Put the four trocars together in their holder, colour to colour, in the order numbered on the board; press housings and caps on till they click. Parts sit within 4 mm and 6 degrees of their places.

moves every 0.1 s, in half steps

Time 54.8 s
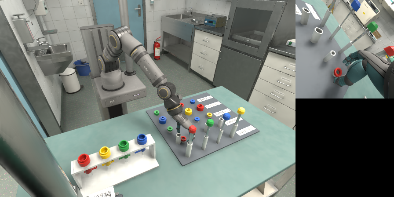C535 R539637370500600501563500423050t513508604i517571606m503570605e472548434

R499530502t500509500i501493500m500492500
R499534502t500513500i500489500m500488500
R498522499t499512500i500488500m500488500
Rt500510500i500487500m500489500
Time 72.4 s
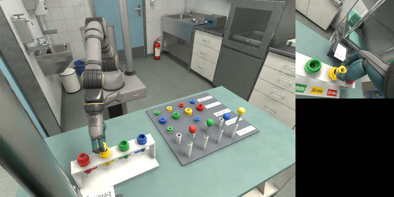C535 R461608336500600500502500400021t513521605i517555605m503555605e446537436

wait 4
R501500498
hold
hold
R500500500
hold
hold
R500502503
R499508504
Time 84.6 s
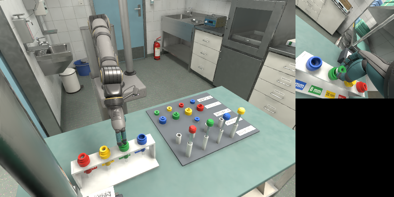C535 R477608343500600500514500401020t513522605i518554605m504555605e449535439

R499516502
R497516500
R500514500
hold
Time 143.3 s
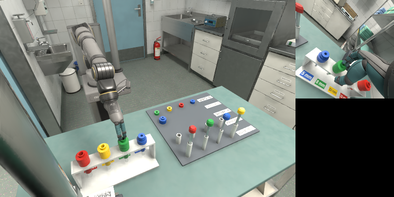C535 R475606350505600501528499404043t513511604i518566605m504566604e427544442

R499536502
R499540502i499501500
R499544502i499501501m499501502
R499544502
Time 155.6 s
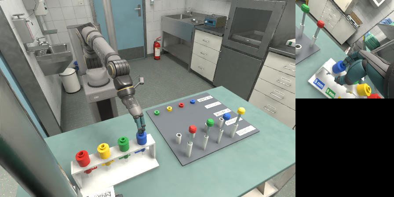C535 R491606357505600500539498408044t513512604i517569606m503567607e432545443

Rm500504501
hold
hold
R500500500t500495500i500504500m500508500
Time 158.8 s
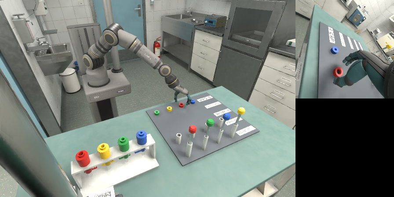C535 R548639435500600500593500462052t513507604i518571606m503571605e459549459

R500532497t500509500i500493500m500492500
R500536497t500512500i500489500m500488500
R500526497t500512500i500489500m500488500
Rt500510500i500487500m500488500
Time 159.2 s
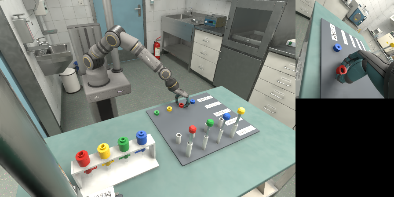C535 R548645435499600500593500462028t513519604i518560606m503559605e461552459

Rt500508500i500493500m500495500
Rt500498500m500499500
Rt500502499i500497499m500499499
Rt500507498i499494498m500497498
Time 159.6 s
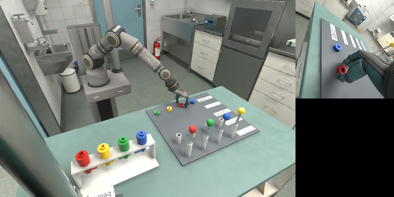C535 R548645435500600500593500462024t513520604i518556606m503556605e461552459

Rt501509498
R492492494t500506498i500497498m500498499
R485478487500504500500t500508499i500495499m500497500
R467462467500508500500
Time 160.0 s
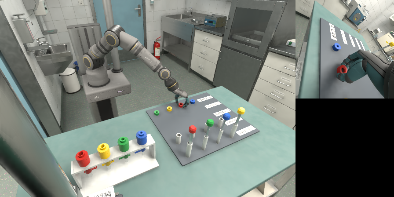C535 R547643434499600500592500462022t513521604i518555605m503556605e460551459

R448454446500516500500m500496499
R427450424500522500500
R416450411500526500500
R409448407500528500500
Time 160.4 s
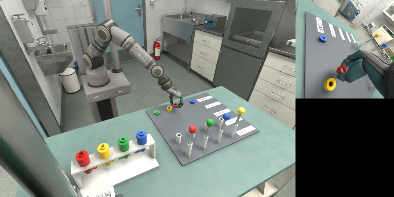C535 R536635422500600500587500451022t513521605i518555606m503555605e453545458

R409448404500530500500
R406448404500530500500
R406450404500530500500
R406450404500530500500
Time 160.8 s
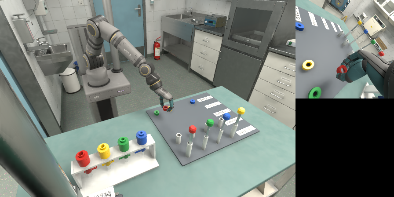C535 R520627406500600500577500436022t513521605i518555606m503555605e443539456

R409450404500530500500
R407450403500530500500
R409450404500530500500
R409448404500530500500e458492490
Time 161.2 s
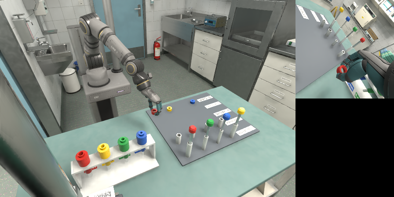C535 R505618391500600500565500424022t513521605i518555606m503555605e435536456

R408450405502530501500e462496488
R406450404500530503500e466498486
R406450404499530502500
R407450403500532500500
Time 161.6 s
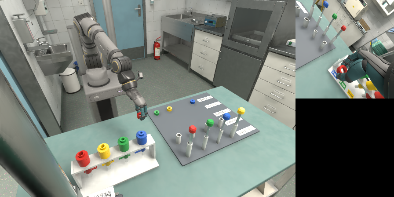C535 R490610375500600500551500414022t513521605i518555606m503555605e429536453

R407452403500532500500
R407456403500532500500
R404462403500532500500
R404466403500530500500
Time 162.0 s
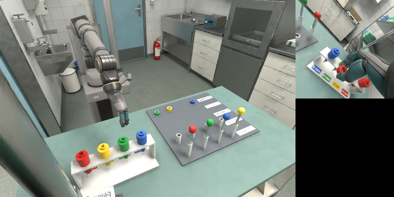C535 R474603359500600501534501406022t513521605i518555606m503555605e426538449

R400472402500530500500
R400476402499528502500
R400480402497528500500
R403488405497526500500
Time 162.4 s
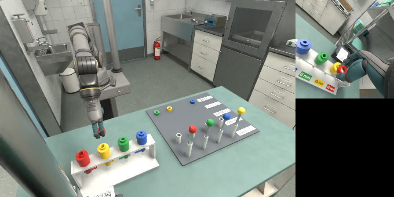C535 R458599342500600500518500402022t513521605i518555606m503555605e424544442

R405502409498524499500
R421520425500520500500
R445536446500514500500t501510497
R469536468t501511497i499494498m501496499
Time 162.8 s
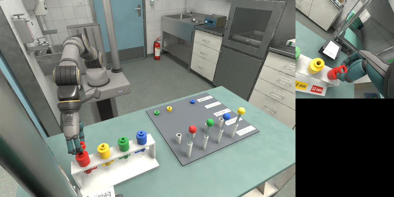C535 R446602330500600501508501400021t513521604i518555606m503555605e422554433

R486524485t500508498i500496499m501497499
Ri500495499
hold
hold
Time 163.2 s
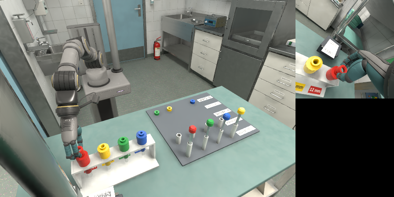C535 R445605329500600500507500400022t513521604i518555606m504556605e422556431

hold
hold
hold
R500500503
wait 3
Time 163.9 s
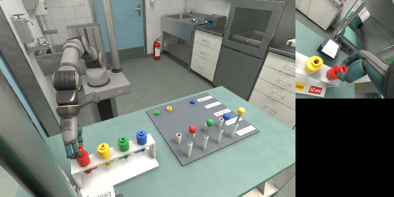C535 R445605330500600500507500400022t513521604i518555606m504556605e422555432

hold
R501504498
R503510500
R503518500
R500522500
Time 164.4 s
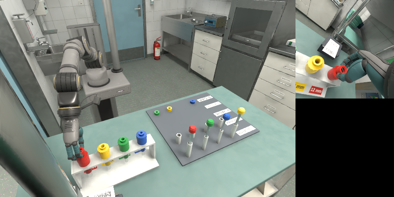C535 R445607330500600500507500400022t513521604i518555606m504556605e422556432

R500518500
hold
hold
hold
Rt501506499i499496499m500497499
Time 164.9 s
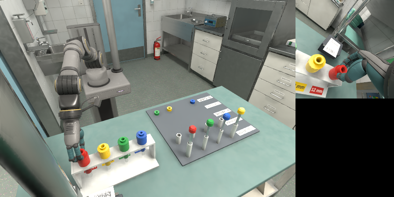C535 R445608330500600500507500400022t513521604i518555606m504556605e422556431

R498498499t500502500i500499500m500499500
R498496499t500499500i500501500m500501500
R498494499t500499500i500501500m500502500
R499486502t500498500i500502500m500502500
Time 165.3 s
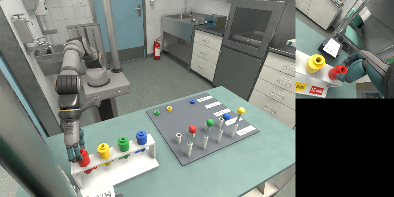C535 R445608329500600500507500400025t513520605i518556606m504557606e422556431

R499476502500502497500t500498500i500503500m500503500
R499472512499502494500t500496500i500506500m500505500
R497476522500500493500t500498500
R495486531
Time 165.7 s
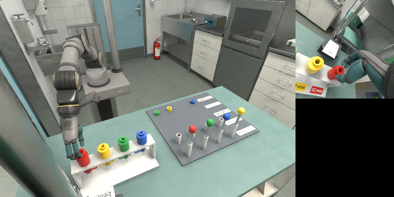C535 R445604331502600500506500400033t512517605i518562606m504562606e421553433

R496494534501500496500
R497498525i500500499
R498500513
R499500504501500498500
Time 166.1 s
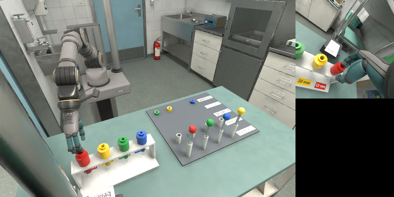C535 R445604335504600500506500400033t512517605i518562605m504562606e420548437

hold
hold
hold
R498502499
R498508499
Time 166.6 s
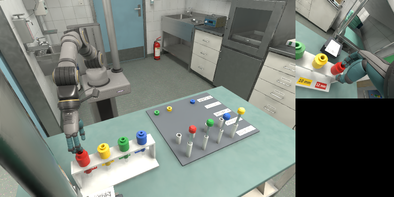C535 R445604335505600500506500400034t512517605i518562605m504563606e420548437

R498516499
R500522500
R500526500
R502534501
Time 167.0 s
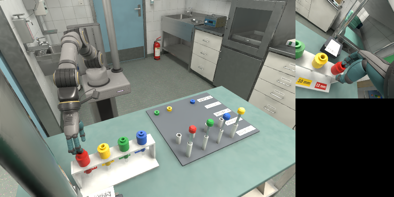C535 R444605335505600499506499400033t512517605i518562605m503562605e420548437

R502538501
R500542503i499500501
hold
hold
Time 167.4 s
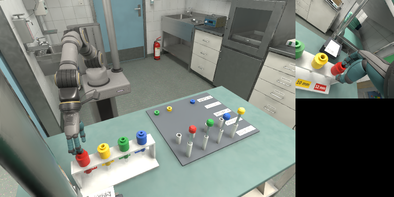C535 R445606335505600496506496400032t512517605i518562605m503561604e420548437

R499542502m500502503
hold
hold
R500520503i500502502m500503504
R500500503m500504504
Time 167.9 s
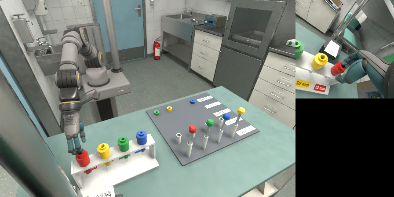C535 R445605335505600496507496400032t512517605i518561605m503561604e420548437

R500498503
R500500500m501503502
Ri500500499m501504502
R500502500i500499499m501503501
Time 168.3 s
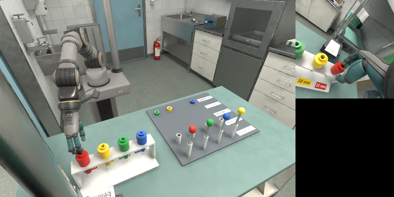C535 R444605335505600499506499400033t512517605i518563606m504562606e420548437

hold
hold
R500500500t500496500i500504500m500507500
R500494500t500490500i500510500m500514499
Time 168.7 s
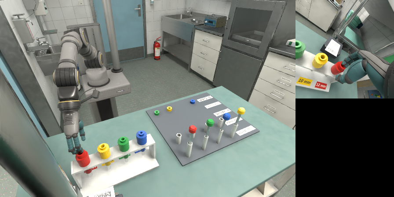C535 R444605336505600500506500400037t512515605i518564606m504565606e420548437

R502482501t500491500m500515499
R507470505500498500500m500508499
R524460522500494500500m500499499
R543460543500488500500m500495500
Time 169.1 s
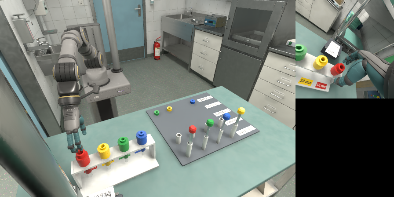C535 R447600337505600500508500400054t512507605i518572606m504575605e420547438

R569474568500480500500
R587494588499476502500e504452554
R597514598499472502500e507456556
R602526601499470502500
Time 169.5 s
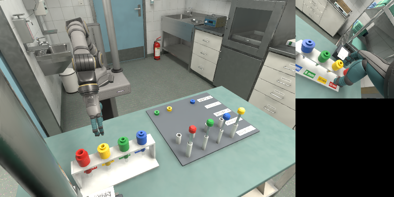C535 R461599351504600500522499402052t512507605i518572606m504572606e421539446

R601534600502470501500
R602540601502468501500
R599542599502468501500
R601542600502466501500
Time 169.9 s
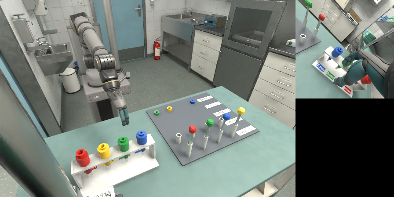C535 R478605368503600501539500408052t512507605i518572606m504572606e424535454

R598542601502464501500
R598542601499462502500
R595544601499460502500
R594546603499462502500
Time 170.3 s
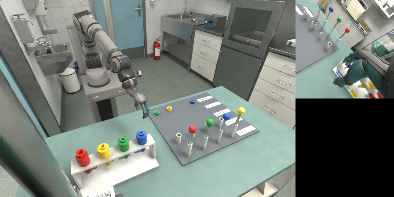C535 R494613385502600501558500419052t512507605i518572606m504572606e427534457

R591546603499462502500
R592546606500464500500
R590546608500464500500
R589548607500464500500
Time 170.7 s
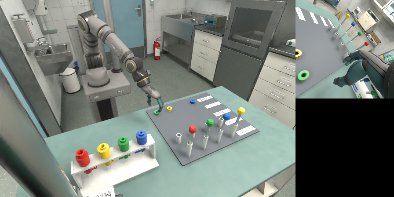C535 R509620403501600500574500433052t512507605i518572606m504572606e432534458

R590550605500464500500
R588554601500464500500
R581560596500466500500
R574564586500470500500
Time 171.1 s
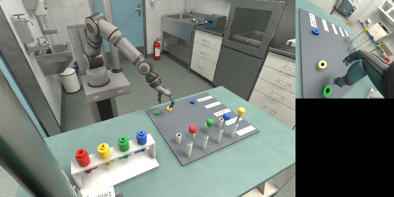C535 R524630420500600500586500449052t512507605i518572606m504572606e441537458

R554564565500478500500
R536558543500486500500
R517540522
hold
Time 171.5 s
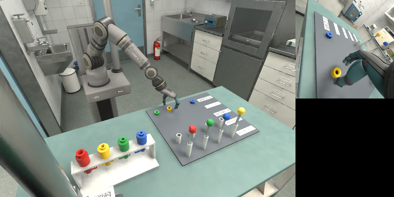C535 R530639427500600500590500456052t512507605i518572606m504572606e449542459

hold
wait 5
R498498496
hold
hold
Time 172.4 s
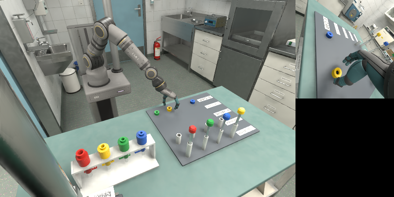C535 R530639427500600500590500456052t512507605i518572606m504572606e450542459

hold
hold
R496518502t500505500i500496500m500494500
R494534505t500510500i500490500m500488500
R494538505t500511500i500489500m500488500
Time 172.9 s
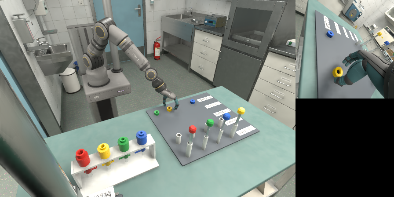C535 R530641427500600500590500456043t512511605i518568606m504566606e451543459

R498526503t500511500i500488500m500487500
Rt500511500i500493500m500494500
R498504499t500504500i500493500m500494500
Rt500500499i500497499m500498499
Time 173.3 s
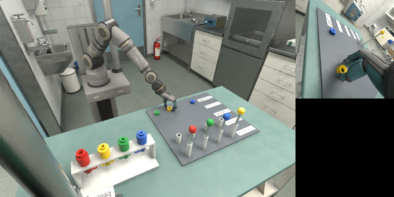C535 R530645428500600500590500456024t513521605i518557606m504556606e453544460

Rt501504498i500495498m500496498
Rt501510497i500494498m500496498
Rt501508498i500497499m500497499
hold
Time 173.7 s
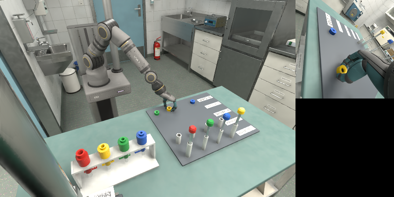C535 R530645428500600500590500456022t513520604i518555605m504555605e453544460

R497496498t500507499
R493482490500502500500
R482464477500506500500
R465446453500514500500
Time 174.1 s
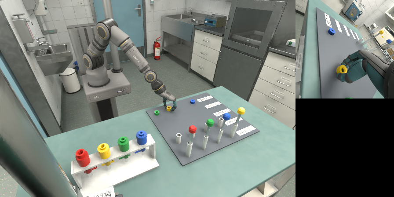C535 R529643426500600500589500455022t513520604i518555605m504555605e451543459

R445438432500522500500
R432432413500528500500
R423428404500532500500
R421426400500532500500e435476488
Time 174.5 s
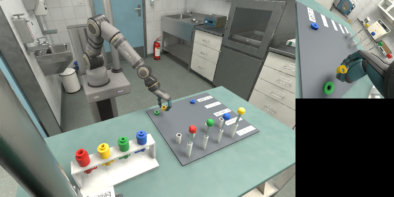C535 R519632414500600500582500443022t513521604i518555605m504555605e442538458

R421426397500532500500
R421428397500532500500
R421430397500532500500
R422432396500532500500
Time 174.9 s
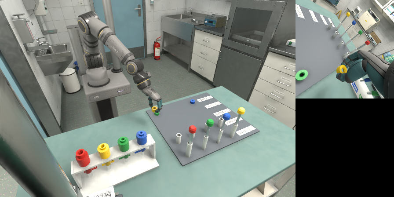C535 R506620397500600500570500429022t513521604i518555605m504555605e432535457

R422434396500532500500
R421436393500532500500
R422438391500530500500
R422442389500530500500
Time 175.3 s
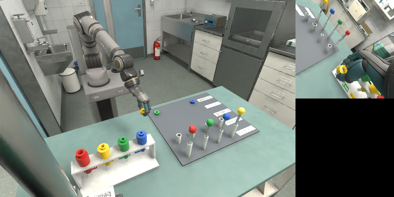C535 R493609380500600500556500417022t513521604i518555605m504555605e428535455

R420446387500530500500
R421452386499530502500
R420456385499530502500
R418464384499530502500
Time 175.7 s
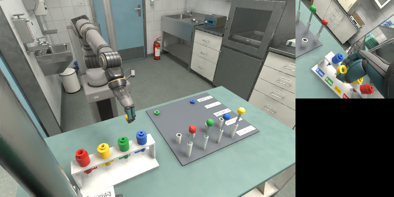C535 R480601361500600500541500409022t513521604i518555605m504555605e426538449

R415476384500532500500
R418494391498530499500
R421514400498530499500t499508498i499495499
R440532426497522500500t499509498m500496499
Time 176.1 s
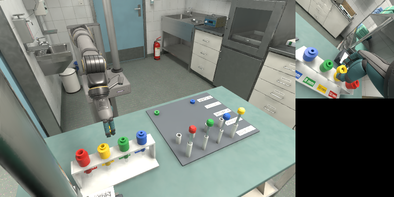C535 R467599342500600500525500403022t513521604i518555605m504555605e426547439

R461542451499514502500t499510498i499494499
R480532476m500496498
R493518490500504500500t500506499i500497499
R497504498498502499500m500497499
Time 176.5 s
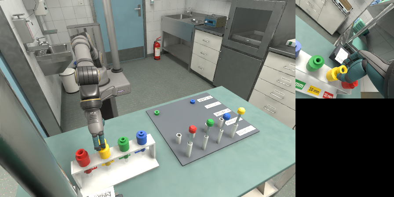C535 R462604336500600500518500402022t512521604i517555605m503555605e427552435

R500500500
hold
hold
R499506502
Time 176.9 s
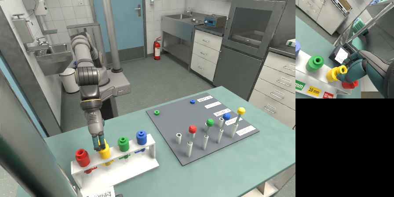C535 R462604336500600500518500402022t512520604i518555605m503555605e427552435

R498512503
R496520502
R497524500
R498520499
